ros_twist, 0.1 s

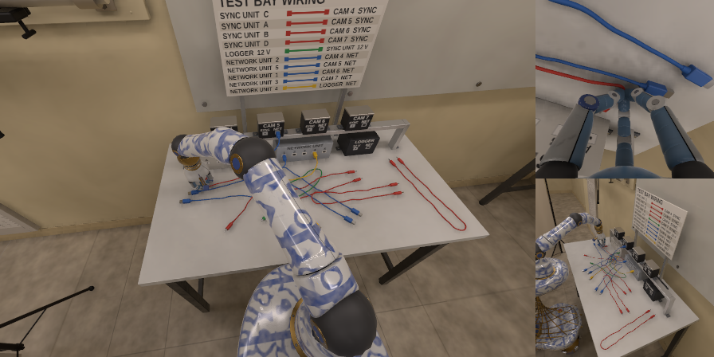R 611 327 817, 18 0 -98, 8 100 2, 0, tips 0 -7 146, 5 2 147, -6 2 147. Base. Head -8 50. Camera 16 140 1524, 64 -9 -77, -14 -99 0

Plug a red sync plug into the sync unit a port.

twist: {linear: {x: -0.018, y: 0.005, z: 0.109}, angular: {x: 0.00, y: 0.00, z: 0.00}}
gripper: {position: 0.000}
thumb: {thumb_x: 0.000, thumb_y: -0.105, thumb_z: 0.035}
index: {index_x: 0.120, index_y: 0.066, index_z: 0.058}
middle: {middle_x: -0.120, middle_y: 0.069, middle_z: 0.060}
cmd_vel: {linear: {x: 0.000, y: 0.000}, angular: {z: 0.00}}
head: {pan: 0.00, tilt: 0.00}
